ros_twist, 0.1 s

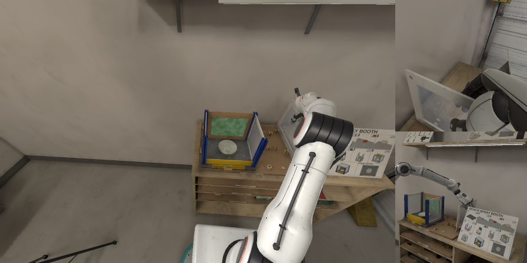R 803 -424 209, 42 7 -91, 12 -99 -2, 26, tips 21 43 176, 29 90 178, 6 90 177, -17 91 173, -39 94 156. Base. Camera 24 162 821, 72 6 -70, 8 -100 0

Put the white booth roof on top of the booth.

twist: {linear: {x: 0.000, y: 0.000, z: 0.000}, angular: {x: 0.00, y: 0.00, z: 0.00}}
gripper: {position: 0.022}
thumb: {thumb_x: 0.002, thumb_y: 0.026, thumb_z: 0.002}
index: {index_x: 0.000, index_y: -0.025, index_z: 0.000}
middle: {middle_x: 0.000, middle_y: -0.020, middle_z: 0.000}
ring: {ring_x: 0.000, ring_y: -0.025, ring_z: 0.000}
little: {little_x: 0.000, little_y: -0.029, little_z: -0.005}
cmd_vel: {linear: {x: 0.000, y: 0.000}, angular: {z: 0.00}}
